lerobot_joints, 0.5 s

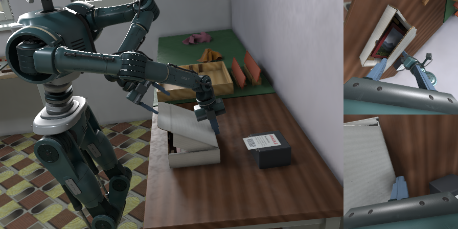R joints 81 3 -120 51 93 -52 -44, 591 -47 60, 21 2 -98, 97 11 21, 0. L joints 100 -10 -121 112 -130 90 74, 391 -52 199, 73 7 -68, 56 49 66, 72. Torso joints 471. Base. Camera 611 -1213 747, -14 88 -46, 99 10 -12
{"right_j1.pos": 80.9, "right_j2.pos": 3.4, "right_j3.pos": -120.4, "right_j4.pos": 51.4, "right_j5.pos": 92.6, "right_j6.pos": -51.7, "right_j7.pos": -43.9, "right_grip.pos": 0, "left_j1.pos": 99.5, "left_j2.pos": -10.1, "left_j3.pos": -120.8, "left_j4.pos": 112.2, "left_j5.pos": -129.8, "left_j6.pos": 89.5, "left_j7.pos": 73.7, "left_grip.pos": 66, "t1.pos": 471.4, "forward.pos": 0.0, "left.pos": 0.0, "turn_left.pos": 0.0}

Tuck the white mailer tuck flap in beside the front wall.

{"right_j1.pos": 81.1, "right_j2.pos": 3.5, "right_j3.pos": -120.4, "right_j4.pos": 52.0, "right_j5.pos": 92.8, "right_j6.pos": -52.1, "right_j7.pos": -43.5, "right_grip.pos": 0, "left_j1.pos": 93.2, "left_j2.pos": -9.0, "left_j3.pos": -124.3, "left_j4.pos": 106.3, "left_j5.pos": -135.2, "left_j6.pos": 87.0, "left_j7.pos": 71.5, "left_grip.pos": 65, "t1.pos": 470.2, "forward.pos": 0.3, "left.pos": -0.1, "turn_left.pos": 0.0}
